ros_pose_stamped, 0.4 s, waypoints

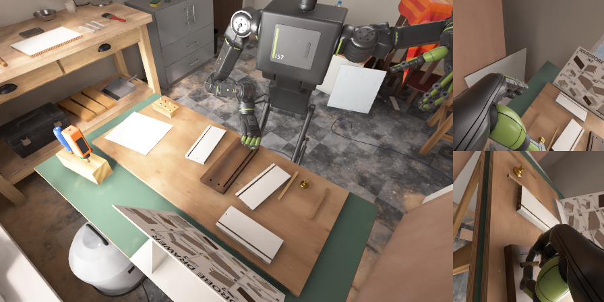R 359 -49 855, 27 -9 -96, 65 75 11, 0, tips 17 37 105, 19 54 108, 7 45 62, -10 43 56, -22 42 51. L 352 341 1257, 35 -65 -68, -77 -61 19, 96, tips 15 12 123, 21 -106 124, 4 -106 125, -13 -107 122, -28 -104 102. Base. Camera 1025 149 1594, -61 -27 -74, -42 91 1
right_pose: {position: {x: 0.3588, y: -0.0492, z: 0.8554}, orientation: {x: 0.355, y: 0.924, z: 0.007, w: 0.141}}
right_gripper: {position: 0.0000}
right_thumb: {thumb_x: 0.0168, thumb_y: 0.0372, thumb_z: 0.1053}
right_index: {index_x: 0.0188, index_y: 0.0539, index_z: 0.1079}
right_middle: {middle_x: 0.0069, middle_y: 0.0448, middle_z: 0.0625}
right_ring: {ring_x: -0.0098, ring_y: 0.0431, ring_z: 0.0562}
right_little: {little_x: -0.0218, little_y: 0.0416, little_z: 0.0510}
left_pose: {position: {x: 0.3519, y: 0.3406, z: 1.2569}, orientation: {x: 0.841, y: -0.364, z: 0.314, w: 0.249}}
left_gripper: {position: 0.0960}
left_thumb: {thumb_x: 0.0150, thumb_y: 0.0120, thumb_z: 0.1231}
left_index: {index_x: 0.0211, index_y: -0.1056, index_z: 0.1242}
left_middle: {middle_x: 0.0040, middle_y: -0.1062, middle_z: 0.1253}
left_ring: {ring_x: -0.0126, ring_y: -0.1069, ring_z: 0.1215}
left_little: {little_x: -0.0282, little_y: -0.1044, little_z: 0.1022}
base: {forward: 0.0000, left: 0.0000, turn_left: 0.000}

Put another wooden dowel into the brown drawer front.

right_pose: {position: {x: 0.3586, y: -0.0496, z: 0.8520}, orientation: {x: 0.356, y: 0.924, z: 0.007, w: 0.141}}
right_thumb: {thumb_x: 0.0211, thumb_y: 0.0610, thumb_z: 0.0885}
right_index: {index_x: 0.0249, index_y: 0.0308, index_z: 0.0885}
right_middle: {middle_x: 0.0068, middle_y: 0.0449, middle_z: 0.0624}
right_ring: {ring_x: -0.0099, ring_y: 0.0433, ring_z: 0.0560}
right_little: {little_x: -0.0209, little_y: 0.0418, little_z: 0.0516}
left_pose: {position: {x: 0.3516, y: 0.3403, z: 1.2569}, orientation: {x: 0.841, y: -0.364, z: 0.314, w: 0.248}}
base: {forward: 0.0000, left: 0.0001, turn_left: 0.000}
